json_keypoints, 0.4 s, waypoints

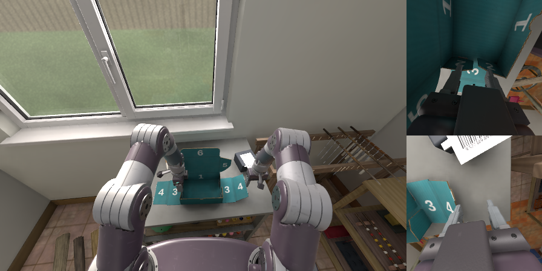R 451 -281 70, 0 0 -100, 3 -100 0, 58. L 441 120 82, 1 0 -100, -100 -3 -1, 55. Base. Camera 22 -4 853, 72 0 -69, 0 -100 0
{"right": {"points": [451.3, -280.6, 190.3, 449.8, -242.1, 70.2, 452.1, -319.9, 70.4]}, "left": {"points": [440.6, 119.5, 202.1, 403.8, 118.6, 81.9, 478.6, 120.7, 82.3]}, "base": [0.0, 0.0, 0.000]}

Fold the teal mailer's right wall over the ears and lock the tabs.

{"right": {"points": [451.7, -252.8, 239.8, 449.4, -213.3, 119.9, 452.1, -291.5, 119.6]}, "left": {"points": [440.3, 120.8, 193.7, 402.2, 119.9, 73.7, 477.9, 121.9, 73.6]}}
